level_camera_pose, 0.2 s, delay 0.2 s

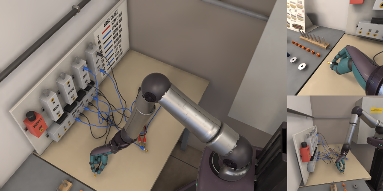R -213 1239 502, -19 78 -60, -95 -1 30, 2, tips 16 34 124, 16 57 125, 7 45 63, -10 43 57, -22 42 51. Base. Camera 1280, 0 80 59, 100 0 0
R447810375481578440405499530002t500500500i500500500m500500500r500500500l500500500 B500500500

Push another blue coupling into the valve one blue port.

R472813373501578438400500499000t502513496i502487495r500500501
